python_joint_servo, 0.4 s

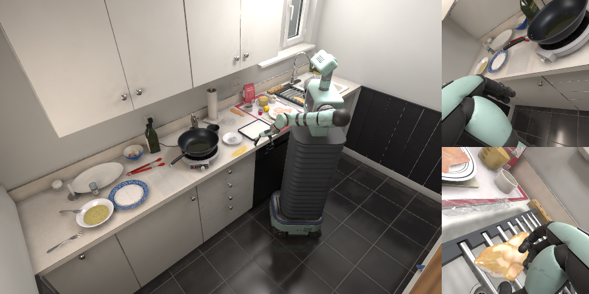R joints -48 20 71 75 112 -72 -46, -117 -682 54, 12 -8 -99, 83 -54 14, 29, tips 13 11 91, 13 68 91, 5 36 63. L joints -10 123 8 124 100 -47 61, 394 361 333, 0 0 -100, -100 0 0, 81, tips 13 10 103, 18 -89 104, 3 -89 105. Torso joints 431. Base. Camera 561 1630 1322, 6 -78 -62, -100 -4 -3
right.servo_j([-0.835, 0.356, 1.239, 1.316, 1.950, -1.264, -0.797])
right.gripper.move(0.029)
right.move_thumb(0.013, 0.011, 0.091)
right.move_index(0.013, 0.068, 0.091)
right.move_middle(0.005, 0.036, 0.063)
left.servo_j([-0.181, 2.153, 0.142, 2.156, 1.754, -0.823, 1.057])
left.gripper.move(0.081)
left.move_thumb(0.013, 0.010, 0.103)
left.move_index(0.018, -0.089, 0.104)
left.move_middle(0.003, -0.089, 0.105)
torso.move(0.431)
base.move(0.000, 0.000, 0.000)

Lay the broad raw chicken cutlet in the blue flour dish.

right.servo_j([-0.915, 0.477, 1.125, 1.571, 1.892, -1.360, -0.527])
right.move_thumb(0.012, 0.010, 0.091)
right.move_index(0.013, 0.069, 0.091)
left.servo_j([-0.189, 2.158, 0.147, 2.153, 1.755, -0.817, 1.056])
